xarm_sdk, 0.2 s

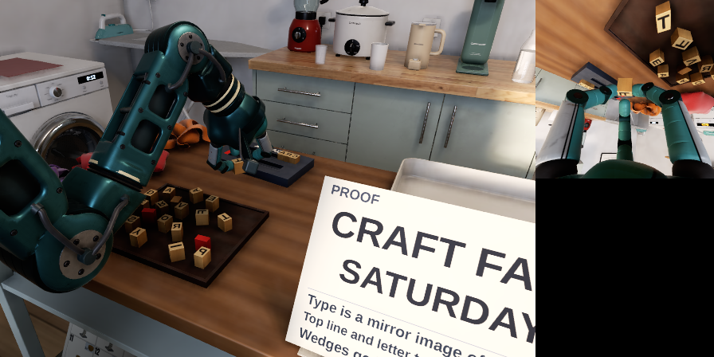R 537 -27 115, 49 28 -82, -29 95 14, 19, tips 0 -20 152, 17 10 152, -11 7 150. Base. Camera 1 -355 406, 79 39 -47, 45 -89 2
arm.set_servo_cartesian([536.5, -26.5, 114.6, 170.2, 33.2, -168.3])
arm.set_gripper_position(109)
arm.move_thumb(0.0, -19.9, 152.2)
arm.move_index(17.5, 10.1, 152.5)
arm.move_middle(-11.4, 6.6, 149.7)
base.move(0.0, 0.0, 0.0)

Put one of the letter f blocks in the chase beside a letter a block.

arm.set_servo_cartesian([597.1, -17.0, 132.0, 171.9, 34.7, -157.4])
arm.set_gripper_position(23)
arm.move_thumb(0.0, -14.5, 150.2)
arm.move_index(10.5, 6.1, 149.5)
arm.move_middle(-12.0, 6.8, 149.5)
base.move(0.1, 0.0, 0.0)
